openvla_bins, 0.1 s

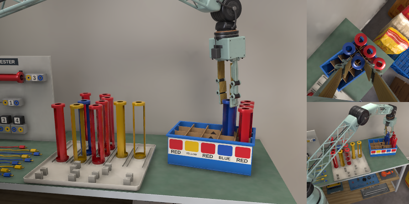R 295 -11 1140, 9 96 26, 42 19 -89, 53. Base. Camera 1311, -1 -98 -22

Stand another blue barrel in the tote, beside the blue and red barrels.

128 131 129 128 128 128 69 128 128 128
